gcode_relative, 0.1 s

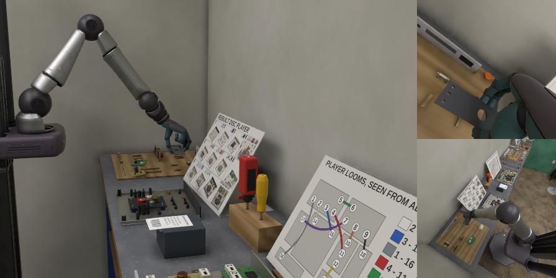R 598 31 925, 2 0 -100, 100 -1 2, 38, tips 15 19 124, 24 72 125, 7 72 125, -10 43 56, -22 42 51. Base. Camera 225 -1802 1368, 26 94 -21, 96 -26 1

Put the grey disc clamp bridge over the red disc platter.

G91 G1 X-11.8 Y-23.3 Z7.4 A0.0 B0.0 C0.0 S23.0
